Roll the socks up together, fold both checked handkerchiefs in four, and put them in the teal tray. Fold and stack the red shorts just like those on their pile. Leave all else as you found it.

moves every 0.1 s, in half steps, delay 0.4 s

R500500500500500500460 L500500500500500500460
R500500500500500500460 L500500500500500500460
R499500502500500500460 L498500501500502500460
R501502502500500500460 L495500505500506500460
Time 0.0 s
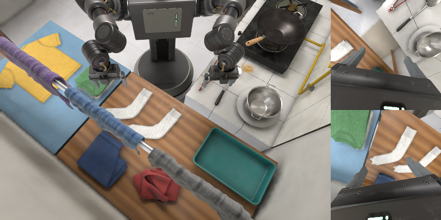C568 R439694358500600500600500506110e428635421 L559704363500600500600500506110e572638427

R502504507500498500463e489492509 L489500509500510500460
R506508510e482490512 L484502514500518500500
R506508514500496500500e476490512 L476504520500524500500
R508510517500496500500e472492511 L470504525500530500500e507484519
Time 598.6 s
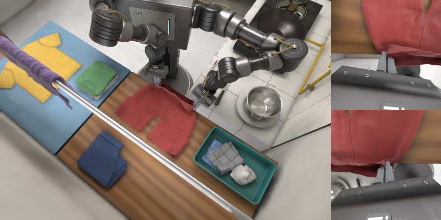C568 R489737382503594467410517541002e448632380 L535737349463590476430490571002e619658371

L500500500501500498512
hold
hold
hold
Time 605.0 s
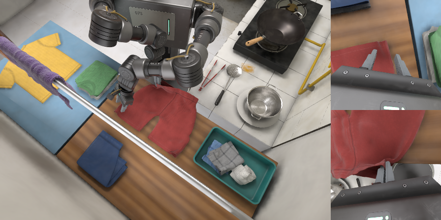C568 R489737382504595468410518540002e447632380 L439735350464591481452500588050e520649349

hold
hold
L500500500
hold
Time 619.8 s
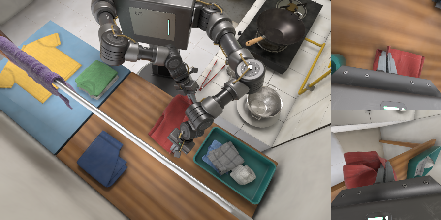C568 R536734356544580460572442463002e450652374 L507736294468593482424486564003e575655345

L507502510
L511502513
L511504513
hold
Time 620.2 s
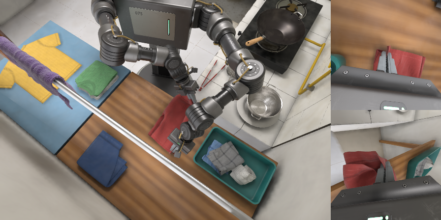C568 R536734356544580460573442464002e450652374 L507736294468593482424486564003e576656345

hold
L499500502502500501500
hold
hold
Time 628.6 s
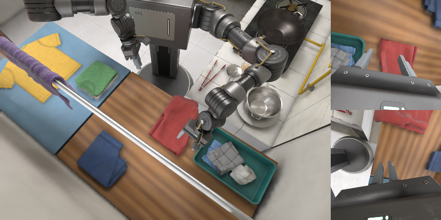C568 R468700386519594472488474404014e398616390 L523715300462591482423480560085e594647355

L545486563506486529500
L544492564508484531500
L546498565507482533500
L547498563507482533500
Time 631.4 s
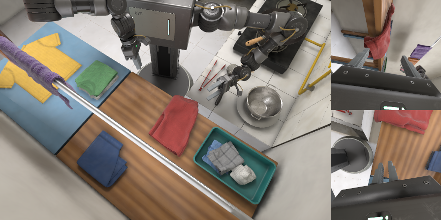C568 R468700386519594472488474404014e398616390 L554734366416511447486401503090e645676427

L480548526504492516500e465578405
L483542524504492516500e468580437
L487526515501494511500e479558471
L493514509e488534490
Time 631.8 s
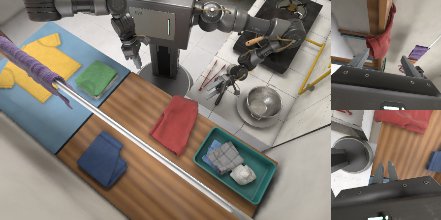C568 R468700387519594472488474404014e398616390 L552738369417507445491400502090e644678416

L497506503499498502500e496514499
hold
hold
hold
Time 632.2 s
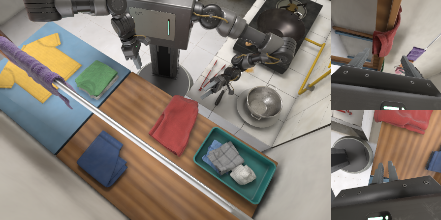C568 R468700387519594472488474404014e398616391 L549746373419501441499400500090e637693403

L497502497498500499510
L493506496497500503500
L482514491492500506500e483542487
L471522485487500511500e473564484
L462524481482500512500e465578484
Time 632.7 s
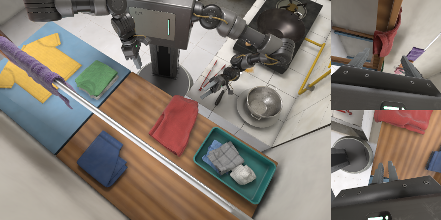C568 R468700387519594472488474404014e398616390 L549746373419500441500400500090e637694403

L458522478482500512500e462576487
L458514473487500509500e469558491
L459504470492500506500e480536496
L457496467e487520494
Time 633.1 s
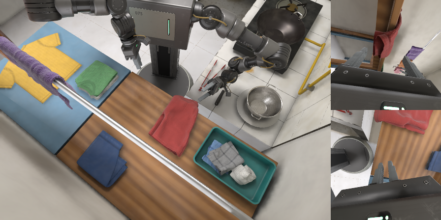C568 R468700387519594472488474404014e398616391 L546748371419494441503400505100e634701400

L457492467
L455490467
L457490467
L463490471500500500500
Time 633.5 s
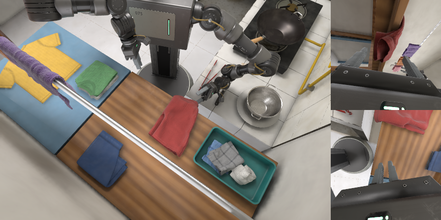C568 R468700387519594472488474404014e398616390 L537751365420483442511402515100e628713398

L470488475
L481486486
L493482496
L504480507
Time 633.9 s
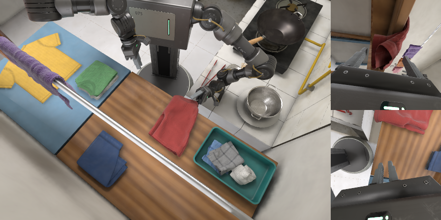C568 R468700387519594472488474404014e398616390 L529750359420483442511402515100e624715394

L509480511
L512480516502500499500
L512478516
L512476516503500497500
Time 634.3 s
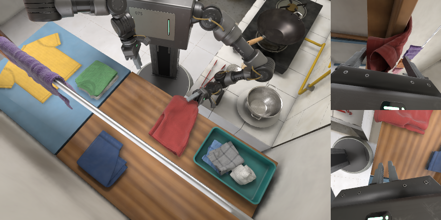C568 R468700387519594472488474404014e398616390 L525746357420482442511402515100e624714393

L510476515
L510476515503500497500
L509476513505500497500
L507476510505500497500
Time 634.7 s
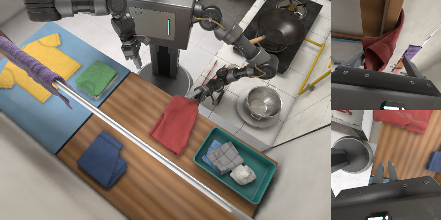C568 R468700387519594472488474404014e398616390 L528743359420484442510401514100e628710395

L506474508507500496500
L505474505508500494500
L503474505510500493500
L501476502510500493500
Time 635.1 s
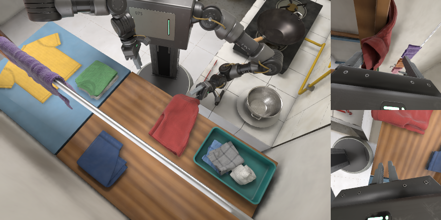C568 R468700387519594472488474404014e398616390 L530738362420488441508401511100e632705398

L498478499510500493500
L499486498508500494500
L499492498
hold
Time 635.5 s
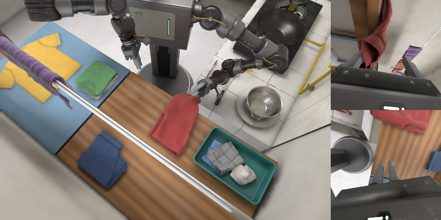C568 R468700387519594472488474404014e398616390 L531733363420494441503400505100e635698400

hold
hold
L498508499500500500460
L498516499500500500460
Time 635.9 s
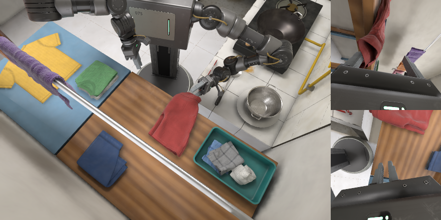C568 R468700387519594472488474404014e398616390 L530731363420500440500400500100e637695401

L498522499500500500460
L498522499500500500460
L498524499500500500460
L498522499500500500460
L498522499500500500460e491512487
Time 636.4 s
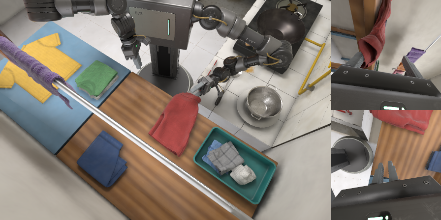C568 R468700387519594472488474404014e398616390 L530732363420500440500400500081e636696401

L498522499500500500469
L498524499
L500522500
L500514500
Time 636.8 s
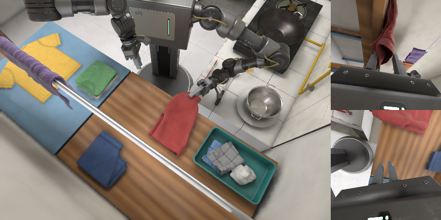C568 R468700387519594472488474404014e398616390 L530737363420500441500400500024e634699399

hold
hold
hold
hold
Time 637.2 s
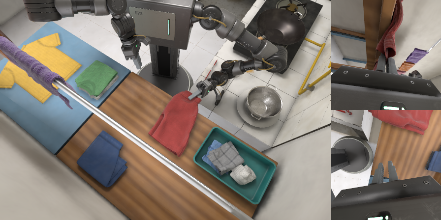C568 R468700387519594472488474404014e398616390 L530741362420500441500400500004e633702398

L500498500501502498500
L499496498502502499500
L496490493505504497500
L495482488508508494500
L492472483513514489500
L490464478516516486500
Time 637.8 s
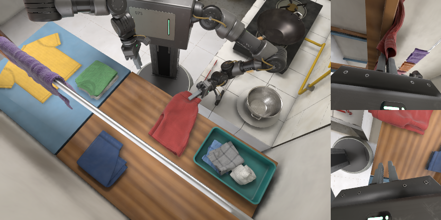C568 R468700387519594472488474404014e398616390 L530741362419501441499400500004e633701398

L487458473519516483500
L485454471520516481500
L482452468522514479500
L483452466522510479500
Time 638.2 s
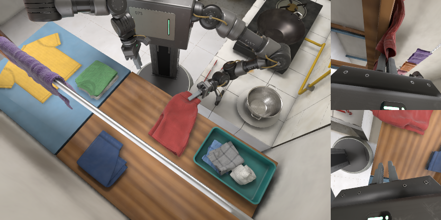C568 R468700387519594472488474404014e398616390 L528737360416508447495400493004e636691399

L481452465521508479500
L481452463521506479500
L479450465518504480500
L479450465516502482500
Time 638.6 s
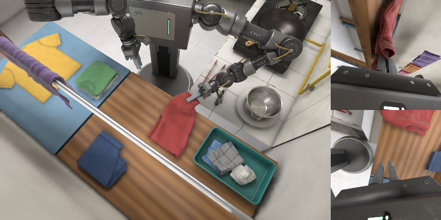C568 R468700387519594472488474404014e398616390 L525728354413525457481404481004e639681401

L476448466515502485500
L475444464512500487500
Re499500502 L473444463512498489500e465460440
L472444465509498490500
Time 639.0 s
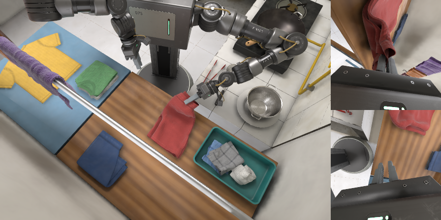C568 R468700387519594472488474404014e398616390 L522720348416540464469409471004e637677396

L472442467509496490500
L472440467509496490500
L470442467509496492500
L468442468506496493500
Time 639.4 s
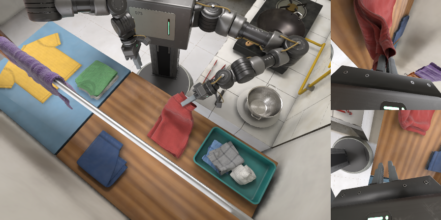C568 R468700387519594472488474404014e398616390 L517709341420550468461415464004e632671385

L465442469503494497500
L465440469501492498500
L463440469500492500500e457452469
L463440471500492500500
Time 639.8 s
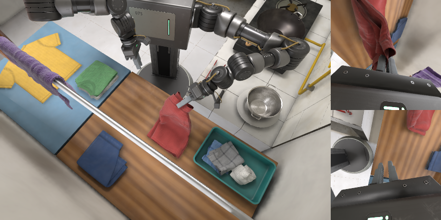C568 R468700387519594472488474404014e398616391 L511697333424558469457420457004e621660373

L462442473500492500500
L462444473500492500500
L459444470
L458450472498494501500
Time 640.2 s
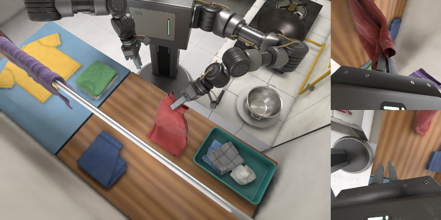C568 R468700387519594472488474404014e398616391 L504685327426559466458421455004e613651367

L456456473498494501500
L455462475498494501500
L453462474
L453464476498496501500
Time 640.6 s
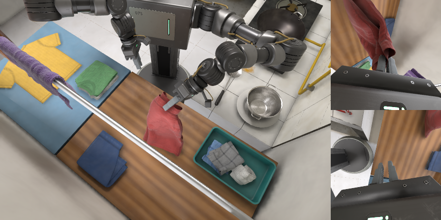C568 R468700387519594472488474404014e398616390 L497676322428559463460421453004e606646363

L453468476
L453472476497496503500e454476487
L453476476
L454482479
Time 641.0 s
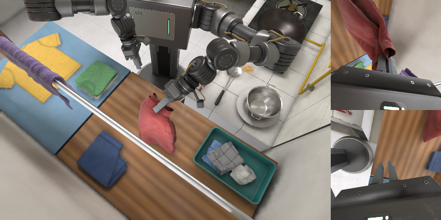C568 R468700387519594472488474404014e398616390 L487667316429558460462421453004e594639358

L454488481
L453494483
L453496483
L453496483
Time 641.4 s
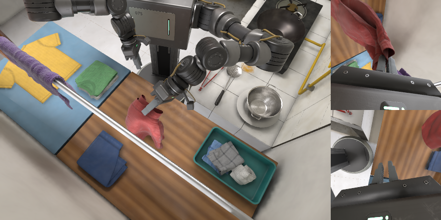C568 R468700387519594472488474404014e398616391 L479662312429556458464419453004e587635355

L455496481
L461498485
L468498487
L476498491
